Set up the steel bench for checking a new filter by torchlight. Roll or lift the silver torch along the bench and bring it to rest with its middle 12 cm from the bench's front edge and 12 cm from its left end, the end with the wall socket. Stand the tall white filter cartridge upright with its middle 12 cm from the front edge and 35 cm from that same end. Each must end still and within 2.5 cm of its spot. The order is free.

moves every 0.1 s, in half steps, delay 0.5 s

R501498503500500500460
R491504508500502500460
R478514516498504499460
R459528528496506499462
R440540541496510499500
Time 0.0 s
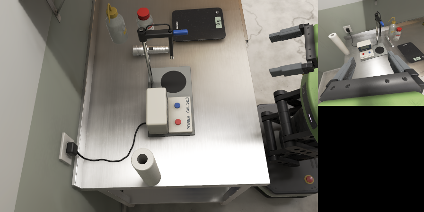C565 R561659357414550513513496599094e661608378

R428550551497512497500
R425556559497514497500
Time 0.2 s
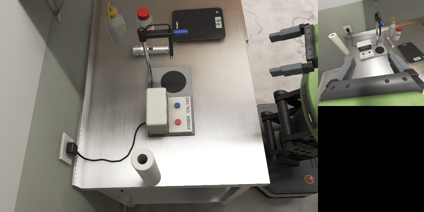C565 R561659357414550513513496599094e661608378

R428558562496514499500
R433560566496512499500
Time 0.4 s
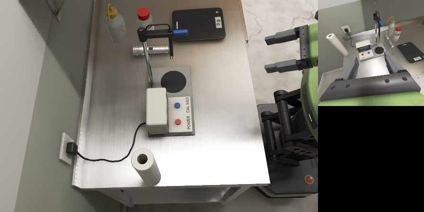C565 R557661359415550514515496599069e659608377

R437560567496510499500
R440562570498508499500
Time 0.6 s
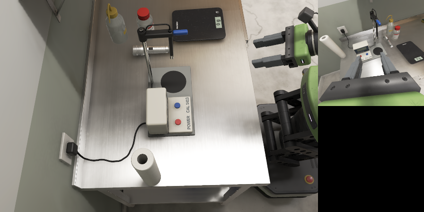C565 R550666363416551517519498598052e653606373

R446564572
R450566574499504502500
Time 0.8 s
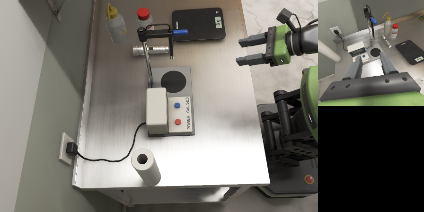C565 R542673370418552521524498597052e644605368

R453566575499506502500
R457568576500504500500
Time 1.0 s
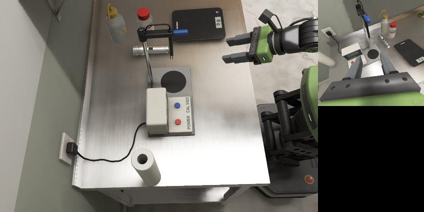C565 R535680377419553524528499596052e633605363

R458568579498504499500
R458568579498504499500e414562530
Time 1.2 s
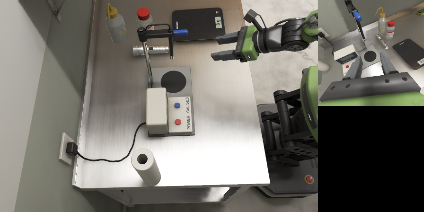C565 R528687384420554526530500595052e622608361

R452564572500504500500e416570524
R443560567500504500500
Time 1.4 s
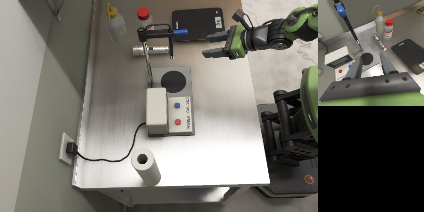C565 R522694392420554527532500595052e611611361

R436552558500496500500e432576526
R432544544500484500500e429592510
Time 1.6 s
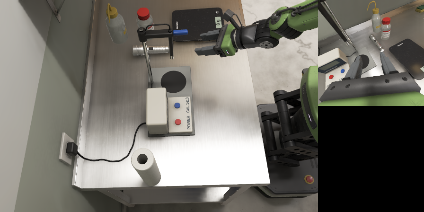C565 R518702400421554529534500594052e600616363

R428534532500472500500e434602509
R421526522500464500500e445604532
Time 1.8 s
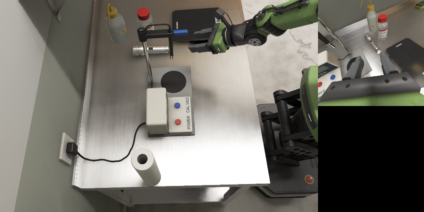C565 R511711410422554530536500593052e587627368

R420524517499464497500e460600554
R424518512499466497500e474594565
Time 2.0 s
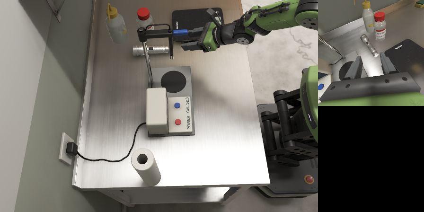C565 R506716415422555531536500593052e583630370

R439514505500470500500e487580563
R460508501499478502500e496560556
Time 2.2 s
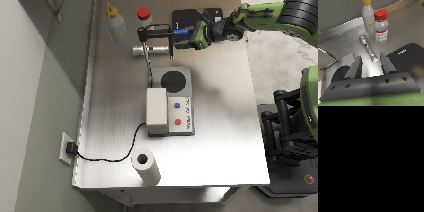C565 R498720420420555525529500596052e576640371

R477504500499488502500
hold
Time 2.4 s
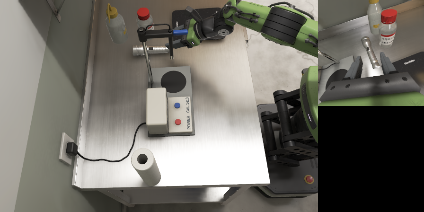C565 R489723422418555514517500599052e569651374

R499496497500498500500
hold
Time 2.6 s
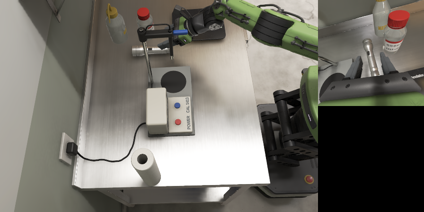C565 R480726424417556502502500600052e566665384

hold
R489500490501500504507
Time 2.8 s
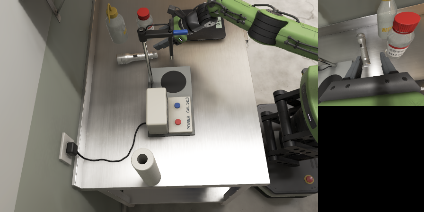C565 R477727424417556498497500600052e566669388

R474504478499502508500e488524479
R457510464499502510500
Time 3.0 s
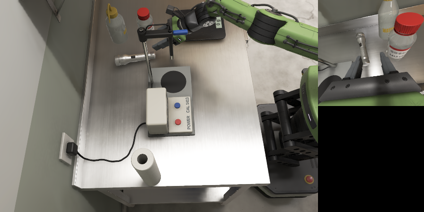C565 R477727424417556497497500600052e566669388

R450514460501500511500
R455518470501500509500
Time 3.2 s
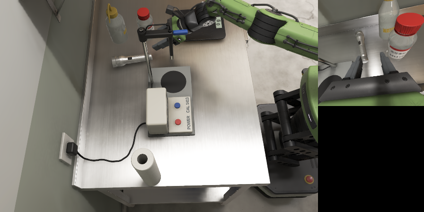C565 R477727424417556497497500600052e566669389

R464524481500502506500
R473532493
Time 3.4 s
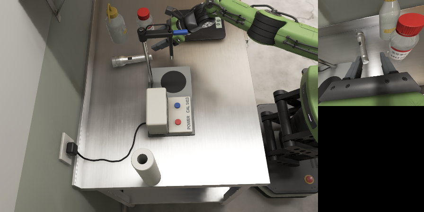C565 R474727422416554497497500600052e565672387

R477536499
R483530501
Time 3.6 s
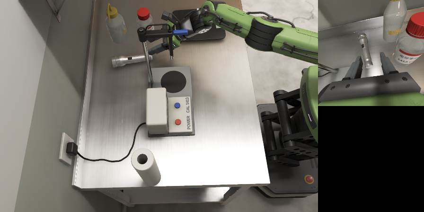C565 R470729418414552497497500600056e565673386

R489520501
R496508499
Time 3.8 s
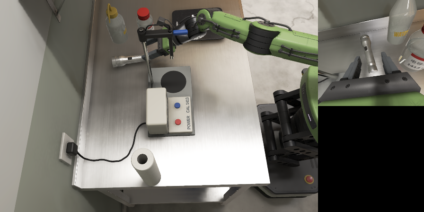C565 R465731415413549497497500600059e564678385

hold
R503496499
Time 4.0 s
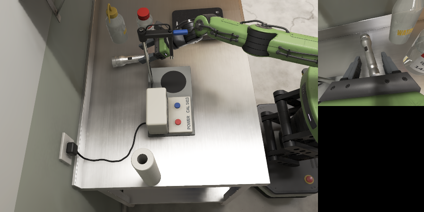C565 R462735415413549498498500600059e564683387

R503498499500500500460
R504498499500500500460
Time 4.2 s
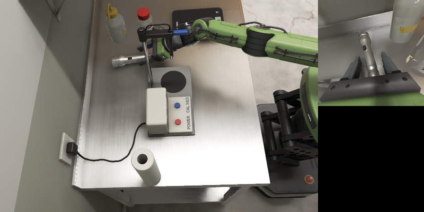C565 R460739415413549498498500600059e565688390

R504498499500500500460
R503496499
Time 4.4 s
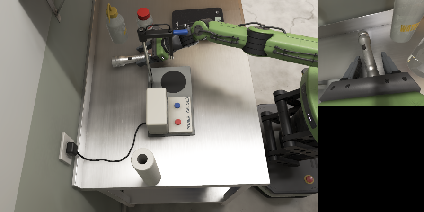C565 R459740415413549498498500600059e566692393

hold
hold
